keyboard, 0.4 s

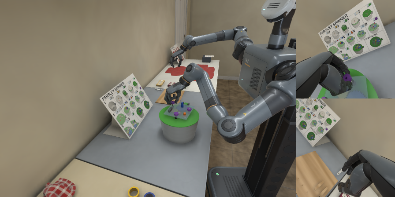R 208 406 1330, 0 100 -1, -100 0 9, 31, tips 17 23 123, 26 70 125, 6 70 125, -13 40 66. L 113 477 841, -1 100 4, 100 1 -5, 17, tips 16 -30 124, 25 -64 125, 6 -63 124, -14 -43 56. Base. Camera 662, -4 47 88, 100 7 0

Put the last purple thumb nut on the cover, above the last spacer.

R> x1 L> f6 x15
